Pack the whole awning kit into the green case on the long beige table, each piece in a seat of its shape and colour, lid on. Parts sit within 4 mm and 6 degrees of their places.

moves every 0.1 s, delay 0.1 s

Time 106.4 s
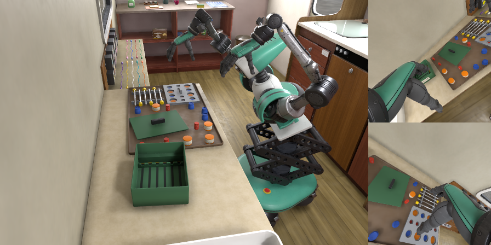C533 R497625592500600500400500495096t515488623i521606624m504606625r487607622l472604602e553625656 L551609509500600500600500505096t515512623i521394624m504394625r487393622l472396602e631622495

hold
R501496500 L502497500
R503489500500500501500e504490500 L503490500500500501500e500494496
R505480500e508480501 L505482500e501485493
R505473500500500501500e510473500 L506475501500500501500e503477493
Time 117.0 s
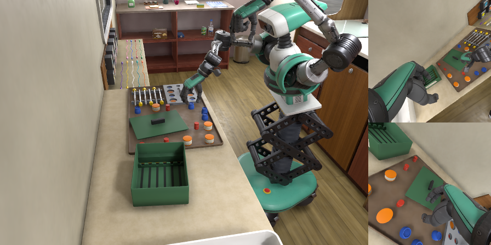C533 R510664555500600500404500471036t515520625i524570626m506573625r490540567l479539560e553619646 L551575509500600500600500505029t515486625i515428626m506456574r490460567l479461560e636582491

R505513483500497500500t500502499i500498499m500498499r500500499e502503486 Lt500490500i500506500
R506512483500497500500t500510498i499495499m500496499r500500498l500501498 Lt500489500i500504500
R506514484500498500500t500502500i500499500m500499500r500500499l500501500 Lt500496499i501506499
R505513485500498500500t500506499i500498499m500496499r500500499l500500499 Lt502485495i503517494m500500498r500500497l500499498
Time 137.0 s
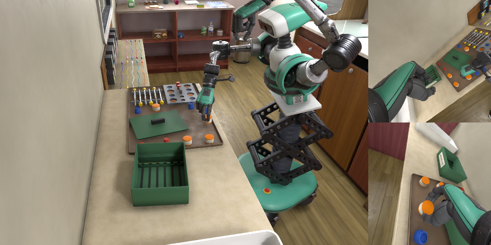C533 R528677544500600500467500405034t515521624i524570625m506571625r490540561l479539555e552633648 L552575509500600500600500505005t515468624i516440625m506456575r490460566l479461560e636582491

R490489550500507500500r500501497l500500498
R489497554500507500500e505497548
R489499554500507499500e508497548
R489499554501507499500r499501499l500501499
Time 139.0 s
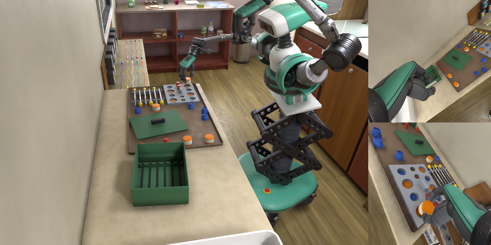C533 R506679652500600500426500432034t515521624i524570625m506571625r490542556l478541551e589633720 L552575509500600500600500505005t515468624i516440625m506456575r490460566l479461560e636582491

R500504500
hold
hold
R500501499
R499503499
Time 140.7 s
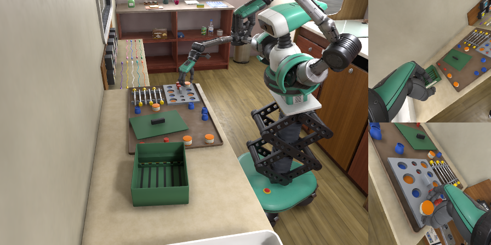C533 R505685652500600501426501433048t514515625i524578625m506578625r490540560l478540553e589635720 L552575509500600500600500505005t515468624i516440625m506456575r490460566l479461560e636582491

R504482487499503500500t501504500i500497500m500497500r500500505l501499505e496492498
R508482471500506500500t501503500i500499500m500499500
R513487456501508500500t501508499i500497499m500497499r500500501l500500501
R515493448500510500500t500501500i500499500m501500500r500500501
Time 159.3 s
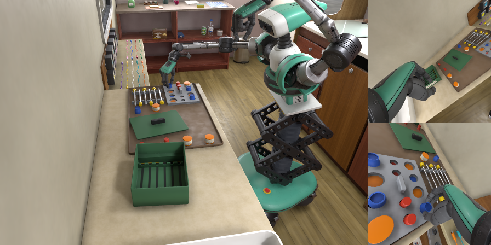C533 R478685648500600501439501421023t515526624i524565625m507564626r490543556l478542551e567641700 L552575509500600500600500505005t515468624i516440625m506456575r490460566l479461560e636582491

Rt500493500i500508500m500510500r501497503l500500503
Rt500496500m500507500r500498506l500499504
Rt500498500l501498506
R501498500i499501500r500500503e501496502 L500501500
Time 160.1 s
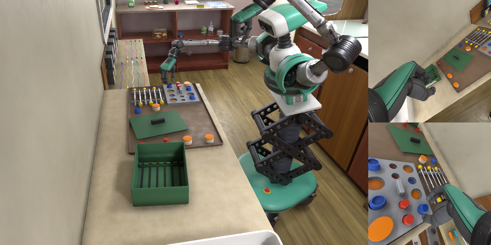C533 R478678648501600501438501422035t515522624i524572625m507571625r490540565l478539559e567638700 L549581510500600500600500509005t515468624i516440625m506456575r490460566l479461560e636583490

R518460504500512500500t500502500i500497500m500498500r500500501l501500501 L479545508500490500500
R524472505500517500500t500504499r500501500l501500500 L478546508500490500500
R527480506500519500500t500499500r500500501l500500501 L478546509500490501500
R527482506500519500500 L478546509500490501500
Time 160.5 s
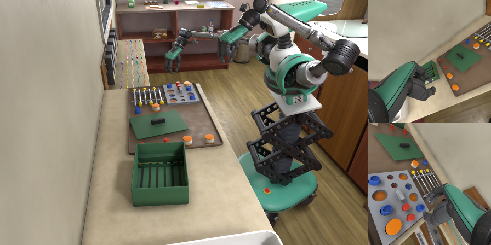C533 R486663650500600501423500436028t515526624i524570625m507569625r490540566l479539559e573633707 L539600514500600500597500523005t515468624i516440625m506456575r490460566l479461560e635586487

R527483506500519499500e519489516 L478546508500490500500
R526482506499519499500 L477546508500490500500
R526482506499518499500 L477546508500490501500
R525484506500517499500 L478546508500490501500
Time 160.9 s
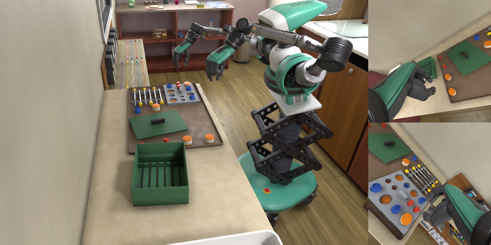C533 R498655652500600500408500460029t515525624i524569625m507569625r490540566l479539560e582629715 L529621518500600500593500538005t515468624i516440625m506456575r490460566l479461560e630584489

R520487504500514499500 L478545508500490500500
R513491503500510500500 L477545508500491500500e469495510
R506495501500505500500 L477545509500491501500e464503506
L479543508500491501500e463509504
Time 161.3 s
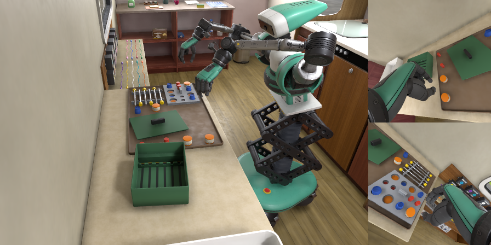C533 R506650654499600500402499478029t515525624i524569625m507569625r490540566l479539560e586627718 L520641521501600500586499551005t515468624i516440625m506456575r490460566l479461560e618580493

L484533506500493501500e471509503
L489522504500495501500e480508502
L495509502e490505500
Le497503499
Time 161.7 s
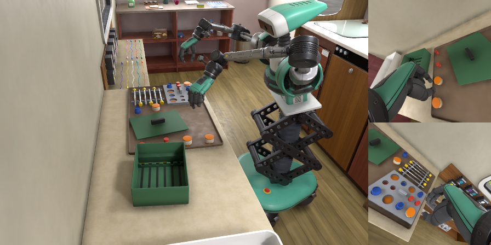C533 R506650654500600500402500479029t515525624i524569625m507569625r490540566l479539560e586626718 L513654524500600500581500559005t515468624i516440625m506456575r490460566l479461560e605583495

L501499500500500500500
hold
hold
B503499496
B508498490
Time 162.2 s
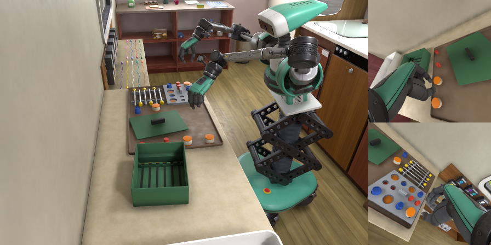C533 R506650654500600500402500479029t515525624i524569625m507569625r490540566l479539560e586626718 L513654524500600500581500559005t515468624i516440625m506456575r490460566l479461560e605584495

B514497483
B519495477
B524493471
B528492466
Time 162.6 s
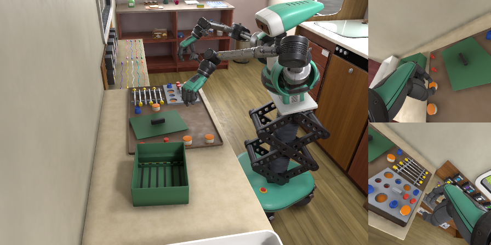C533 R503650662500600500401500483029t515525624i524569625m507569625r490540566l479539560e587626722 L505654531500600500584500555005t515468624i516440625m506456575r490460566l479461560e594584498

B531491461
B533491458
R500500501 B536490455
B537489453
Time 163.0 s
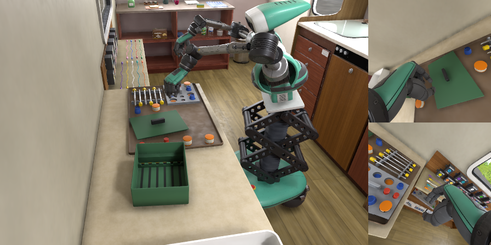C533 R497650682500600500400500495029t515525624i524569625m507569625r490540566l479539560e587626732 L484654552500600500589500545005t515468624i516440625m506456575r490460566l479461560e569584508

B538489453
B537489454
B536490455
B534490457
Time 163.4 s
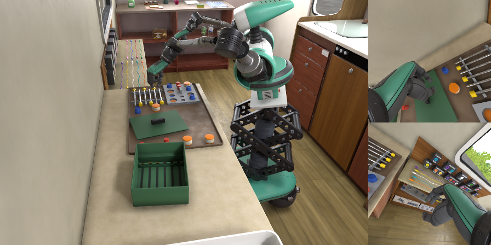C533 R494650707500600500400500509029t515525624i524569625m507569625r490540566l479539560e590626744 L462654580500600500595500532005t515468624i516440625m506456575r490460566l479461560e540584525

B531491461
B527492466
B523494472
B518496478
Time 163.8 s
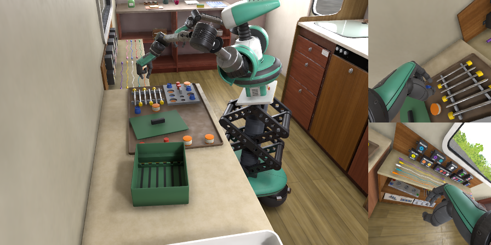C533 R493650728500600500402500521029t515525624i524569625m507569625r490540566l479539560e594626753 L447654606500600500598500520005t515468624i516440625m506456575r490460566l479461560e518584542

B513497484
B507498490
hold
hold
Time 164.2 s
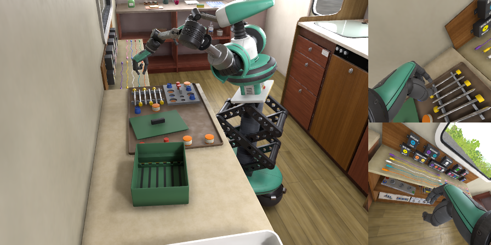C533 R494650737500600500403500526029t515525624i524569625m507569625r490540566l479539560e596626757 L441654618500600500599500515005t515468624i516440625m506456575r490460566l479461560e509584550

hold
hold
hold
hold
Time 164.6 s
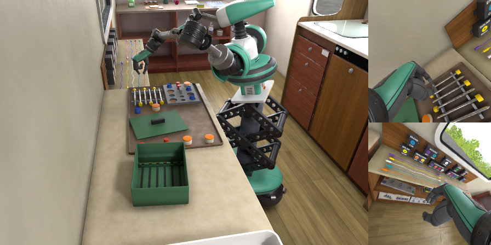C533 R495650737500600500403500526029t515525624i524569625m507569625r490540566l479539560e596626757 L441654618500600500599500515005t515468624i516440625m506456575r490460566l479461560e509584550

hold
hold
L496509501
L491520502e488510504
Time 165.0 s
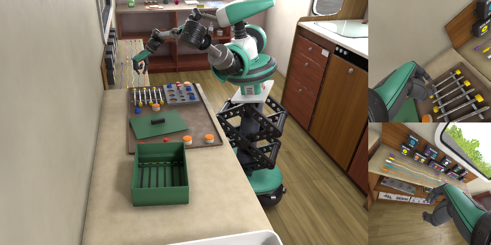C533 R495650737500600500403500526029t515525624i524569625m507569625r490540566l479539560e596626757 L441654618500600500599500515005t515468624i516440625m506456575r490460566l479461560e509584550

L486532504e481517506
L481540505500499500500e478519512
L480544506e477522513
L481543506e478523514
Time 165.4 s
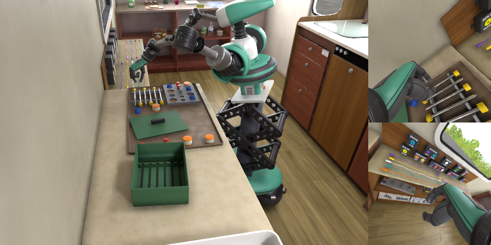C533 R495650737500600500403500526029t515525624i524569625m507569625r490540566l479539560e596626757 L434669619501600499599500516005t515468624i516440625m506456575r490460566l479461560e502590554

L485533504501499501500e485516511
L491522503e490513506
L496510501e495509501
hold
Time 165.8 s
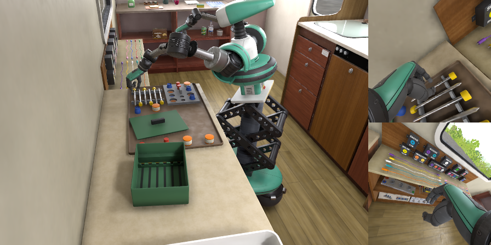C533 R494650737500600500403500526029t515525624i524569625m507569625r490540566l479539560e596626757 L429682621500600500599500517005t515468624i516440625m506456575r490460566l479461560e494598558

L500500500
hold
L500501500
L499506500
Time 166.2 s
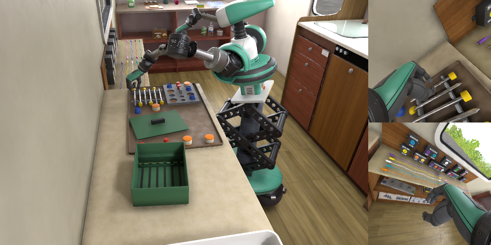C533 R495650737500600500403500526029t515525624i524569625m507569625r490540566l479539560e596627757 L429683621500600500599500517005t515468624i516440625m506456575r490460566l479461560e494599558

L499513500500501500500
L500515500
L500512499t500498500i500503500
L500507500t500496500i500505500
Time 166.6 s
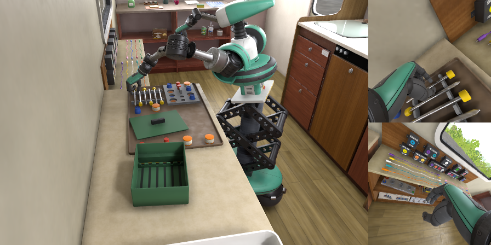C533 R494650737500600500403500526029t515525624i524569625m507569625r490540566l479539560e596627757 L428688621500600500599500516005t515467624i516440625m506456575r490460566l479461560e493600559

L501504500t500496500i501505500e498506498
L501502500t500496500i501505500e498506498
Lt500499500i500502499e499503499
Lt500496499i501507498m500500499r500500499l500500499
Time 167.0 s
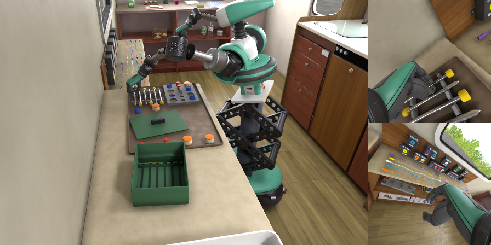C533 R495650737500600500403500526029t515525624i524569625m507569625r490540566l479539560e596626757 L428689621500600500599500516000t515464624i516443626m506456574r490460566l479461560e492602559

Lt501492497i502510496m500500497r500500497l501500497
hold
Lt501492498m500500497r500500497l501500497
L500498500i501510497m500500497r500500497
L500489500m500500497r500500497l500500498
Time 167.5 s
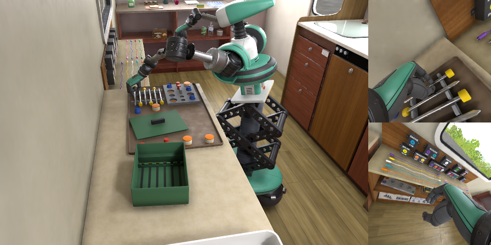C533 R495650737500600500403500526029t515525624i524569625m507569625r490540566l479539560e596626757 L428690621500600500599500516000t515463624i517444625m506456571r490460563l479460557e492602559

L501478498m500500497r500500497l500500498
L504473485500500501500
L507472470499500503500t501491497m500500497r500499497l500499498
L510476457499501504500
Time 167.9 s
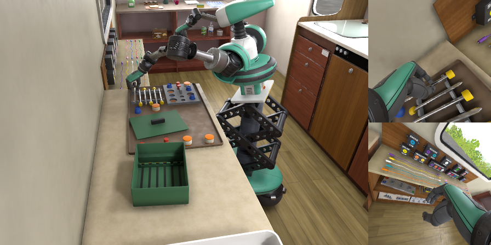C533 R494650737500600500403500526029t515525624i524569625m507569625r490540566l479539560e596626757 L429682618499600500599501516000t515464625i516445626m506456568r490460560l479460554e495600555

L511479450499501504500m500500497l500499498
L512481448499501504500m500500497r500499499
L512482449499501504500e537549446
L511485453499501504500e535573454
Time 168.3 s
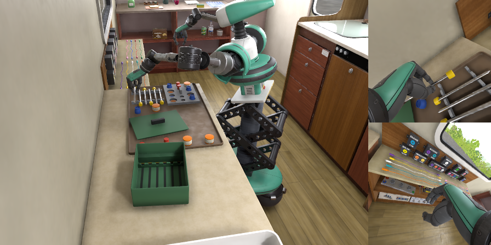C533 R494650737500600500403500526029t515525624i524569625m507569625r490540566l479539560e596626757 L433672598492600499599508515000t515464624i516445626m506456564r490459557l478459552e508606533

L511487459499501504500i501508497m500499499r499499499l500499499e531586470
L510488458499501504500e532587486
L511489451499501504500e536577496
L512490447499501505500e538562502
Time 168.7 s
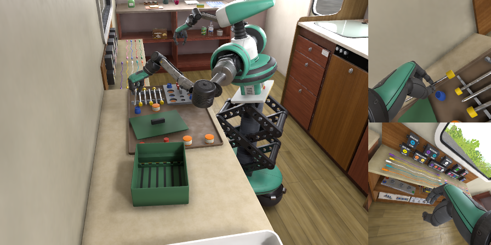C533 R494650737500600500403500526029t515525624i524569625m507569625r490540566l479539560e596626757 L438666579486599499598514513000t515464624i516445626m506455563r490458556l478458551e523641519

L513493444498501505500e539549505
L512494444498501505500e537538507
L512496444499500505500e535530508
L512498444499500505500e533524508
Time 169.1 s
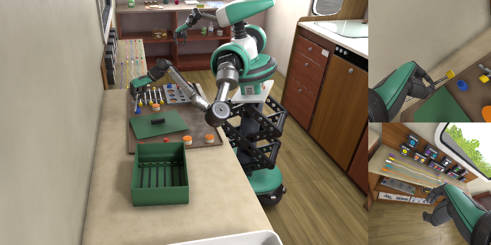C533 R495650737500600500403500526029t515525624i524569625m507569625r490540566l479539560e596626757 L443663556478598498597522512000t515464624i516445626m506455563r490458556l478458551e539665521

L512499444499501505500
L512499444499501505500
L512499445499501505500
L512498446499500505500
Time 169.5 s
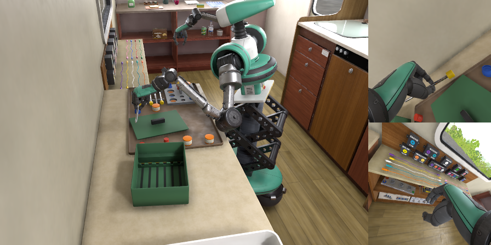C533 R495650737500600500403500526029t515525624i524569625m507569625r490540566l479539560e596626757 L449663531471596498595529510000t515464624i516445626m506455563r490458556l478458551e552674525

L512498446499500506500
L512498446499501506500
L512499445499501505500
L512499445499501505500
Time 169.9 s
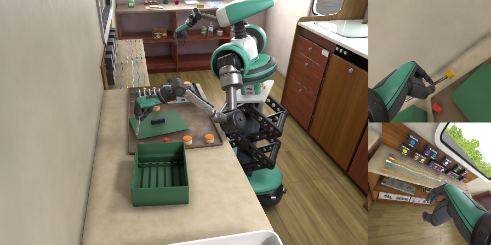C533 R495650737500600500403500526029t515525624i524569625m507569625r490540566l479539560e596626757 L454662507463593497593537509000t515464624i516445626m506455563r490458556l478458551e557677528

L512498446499501505500e500495495
L512498446499500505500e498492493
L512498445499500506500
L512498445499501506500
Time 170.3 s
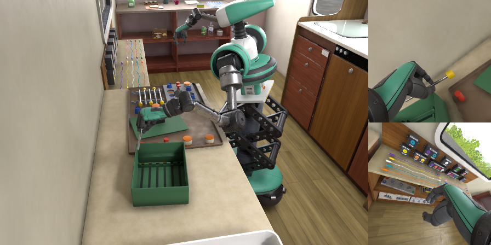C533 R495650737500600500403500526029t515525624i524569625m507569625r490540566l479539560e596627757 L459662484457590497590543507000t515464624i516445626m506455563r490458556l478458551e556675526

L513499446499501505500
L511498454499500504500
L507498467499500503500
L504499481
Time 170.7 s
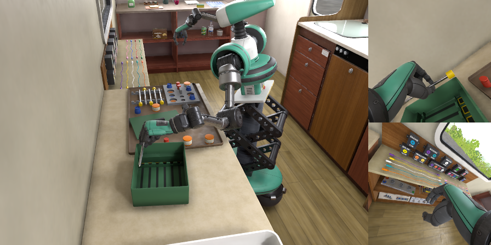C533 R495650737500600500403500526029t515525624i524569625m507569625r490540566l479539560e596626757 L465662461450586497586550506000t515464624i516445626m506455563r490458556l478458551e551669522

hold
L501499499500499500500
hold
hold
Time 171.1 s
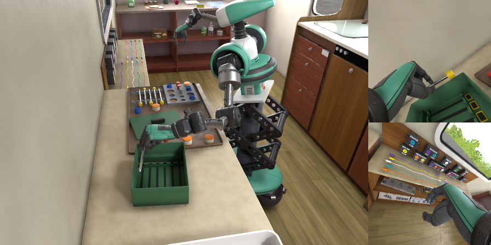C533 R495650737500600500403500526029t515525624i524569625m507569625r490540566l479539560e596626757 L465661456449586497586551506000t515464624i516445626m506455563r490458556l478458551e550667520

L500508499
L499516499
L498524499500499500500
L497528498
